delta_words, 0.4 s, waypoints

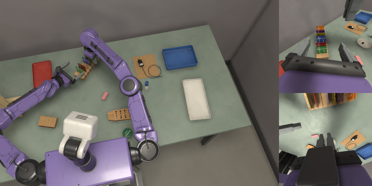R -224 1231 763, 1 100 0, 47 0 88, 13. L -347 1275 726, 51 37 78, 78 19 -60, 94. Base. Camera 1438, 2 91 41, 100 -2 0

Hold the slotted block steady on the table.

R left 1 down 29 tipaway 0 L left 30 down 61 near 11 tipnear 12 ccw 10 tipright 5 B500500500
